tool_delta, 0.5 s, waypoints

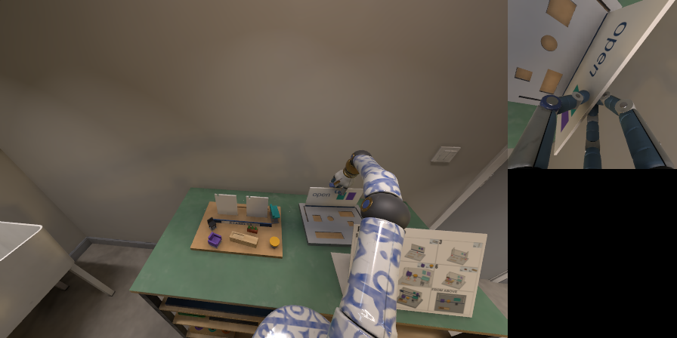R 432 600 662, 0 94 33, 1 -33 94, 3, tips 0 -13 146, 5 5 147, -7 5 146. Base. Camera 1621, 0 58 81, 100 0 0

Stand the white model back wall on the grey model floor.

R500505505500500500497t500506498i490493494m509494495 B500500500
